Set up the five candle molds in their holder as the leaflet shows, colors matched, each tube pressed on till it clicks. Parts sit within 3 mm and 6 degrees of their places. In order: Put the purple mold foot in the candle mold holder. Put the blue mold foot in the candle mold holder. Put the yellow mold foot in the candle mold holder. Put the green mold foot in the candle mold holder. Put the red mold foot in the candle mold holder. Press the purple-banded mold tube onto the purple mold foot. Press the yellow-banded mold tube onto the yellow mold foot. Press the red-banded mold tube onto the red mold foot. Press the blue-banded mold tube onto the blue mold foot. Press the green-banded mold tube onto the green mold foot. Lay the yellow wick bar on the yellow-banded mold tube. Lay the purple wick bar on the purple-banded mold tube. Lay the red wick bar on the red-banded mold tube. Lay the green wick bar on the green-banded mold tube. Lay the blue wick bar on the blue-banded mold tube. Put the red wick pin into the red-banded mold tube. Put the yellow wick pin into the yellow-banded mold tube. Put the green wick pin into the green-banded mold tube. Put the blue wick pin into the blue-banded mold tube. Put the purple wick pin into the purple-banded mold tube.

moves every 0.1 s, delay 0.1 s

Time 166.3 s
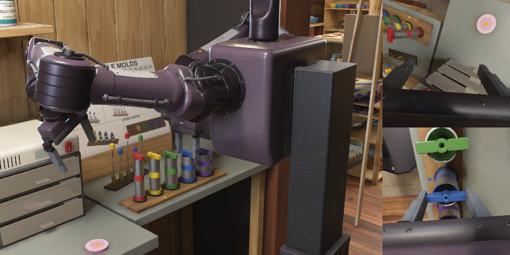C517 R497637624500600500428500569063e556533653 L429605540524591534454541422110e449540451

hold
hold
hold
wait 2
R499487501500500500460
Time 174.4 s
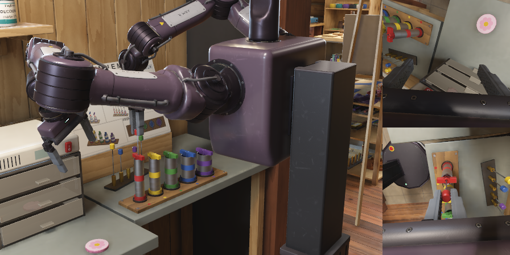C517 R461608587501600499428501570015e526513619 L428605540524591534454541422110e449540451

R502520500
R502514500
R502510500
R502508500
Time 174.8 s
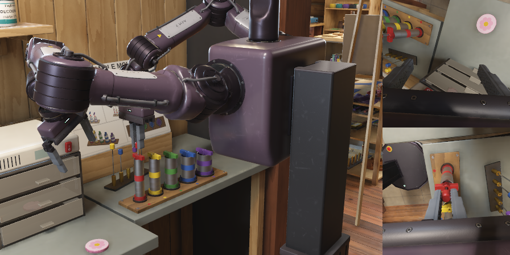C517 R461617587501600499428501569015e523518620 L428605540524591534454541422110e449540451

R502508500
R502508500
R501508500
hold
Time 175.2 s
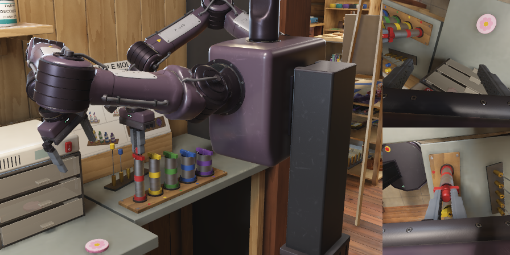C517 R461621587501600500428501570015e522520621 L428605540524591534454541422110e449540451

R502501500
hold
hold
R501499500
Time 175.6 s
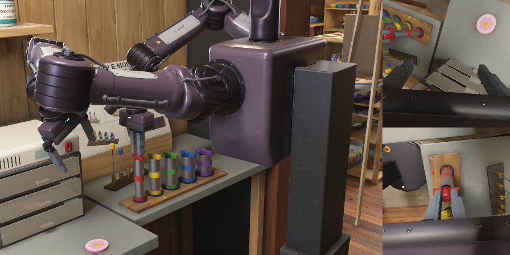C517 R461622587501600500428501570015e521520621 L429605540524591534454541422110e449540451

hold
hold
hold
R502500500500500501512
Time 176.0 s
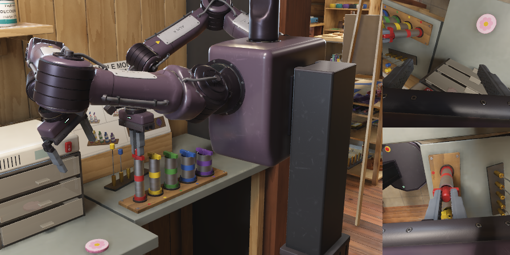C517 R461622587501600500428501570015e521520621 L428605540524591534454541422110e449540451

hold
R502500500500500500500
hold
hold
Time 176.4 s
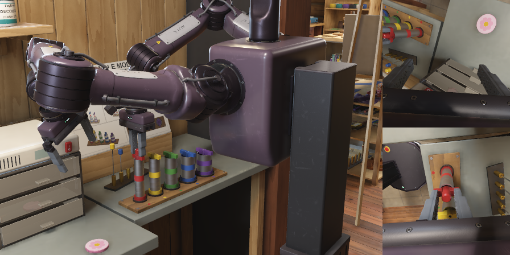C517 R461622587501600500428501570027e521520621 L428605540524591534454541422110e449540451

hold
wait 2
R501499501
hold
hold
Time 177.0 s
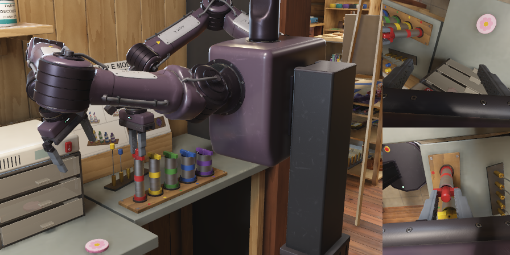C517 R461622587501600500428501570027e521520621 L428605540524591534454541422110e449540451

R500485502499498501507
R497473506498495502500
R487475519497491503500
R476484531496488503500
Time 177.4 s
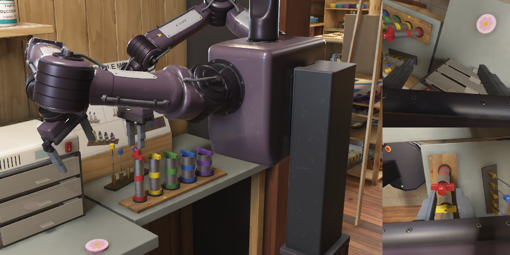C517 R459615589499600498424501565034e524517621 L428605540524591534454541422110e449540451

R468493539495487503500
R466500540495487504500
R468505539495487504500
R472508535496487503500
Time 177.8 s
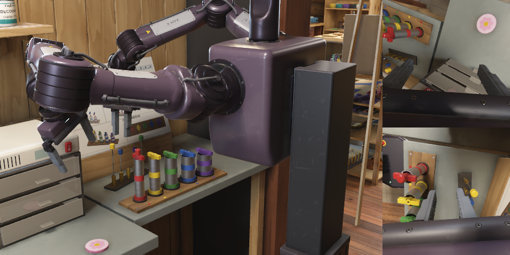C517 R445613606495599490413501550034e523519622 L428605540524591534454541422110e449540451

R481512526497489503500
R489513516497493503500
R496509508498497502500
R500503502
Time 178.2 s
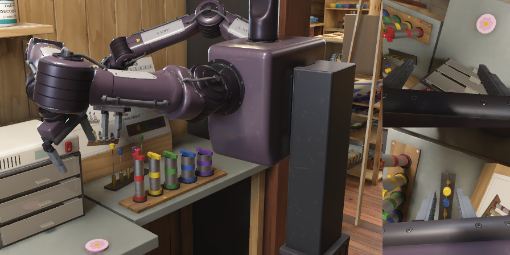C517 R436618616494598484407500537034e518526621 L428605540524591534454541422110e449540451

hold
hold
hold
hold
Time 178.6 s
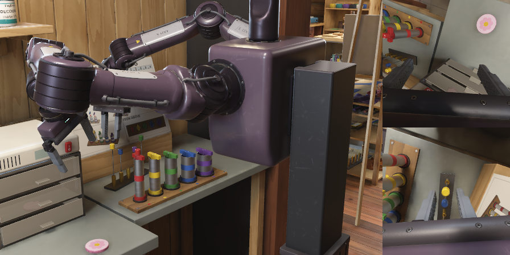C517 R436619616493598483407500537034e518527621 L428605540524591534454541422110e449540451

R503508500
R504517500501500499500e493516500
R504520500e492520501
R503517500
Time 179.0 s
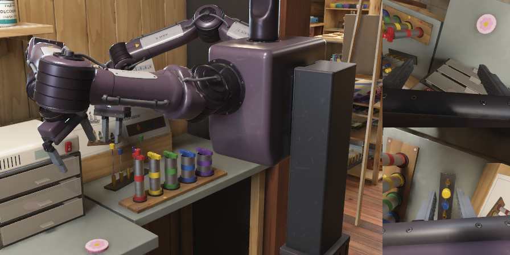C517 R436623616494599484407500537034e517529621 L429605540524591534454541422110e449540451

R502510500
hold
R502499500
hold
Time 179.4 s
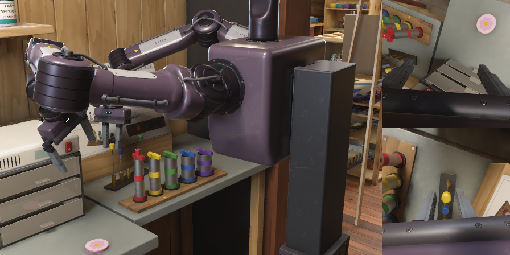C517 R436627616494599484407501537034e516533622 L428605540524591534454541422110e449540451

R502499500500500500466
hold
hold
hold
hold
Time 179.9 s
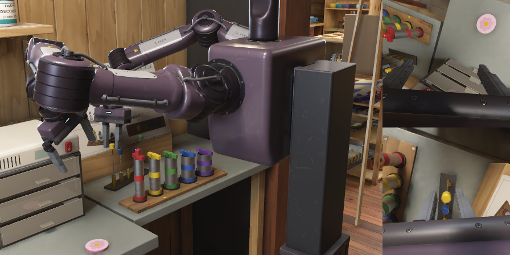C517 R436627616495599484407501537024e516533622 L428605540524591534454541422110e449540451

hold
hold
hold
R503485500
R503469500
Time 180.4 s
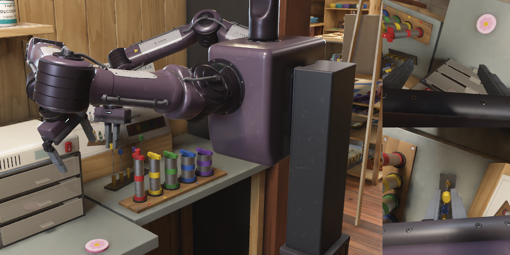C517 R436627616494599485407500537015e516533622 L428605540524591534454541422110e449540451

R503456500
R505451499
R509449496
R516451493
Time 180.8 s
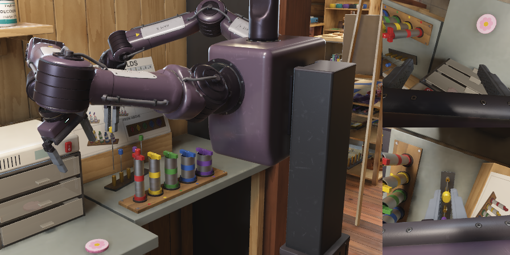C517 R437610616494599484407500537015e519523620 L428605540524591534454541422110e449540451

R525457489
R534465484
R542477480
R546487478
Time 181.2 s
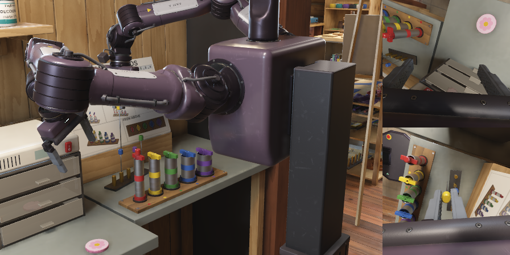C517 R446592611494599485407500537015e530511622 L428605540524591534454541422110e449540451

R546494477
R543499478
R534504483
R524507488
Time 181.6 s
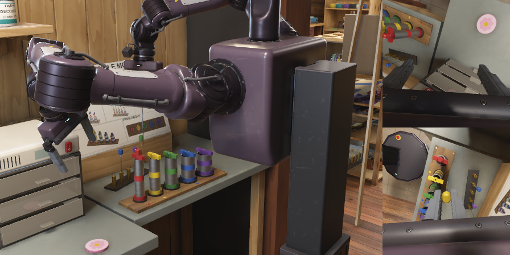C517 R465588601494599485407500537015e544506631 L429605540524591534454541422110e449539451

R513505493
hold
R502500500
hold
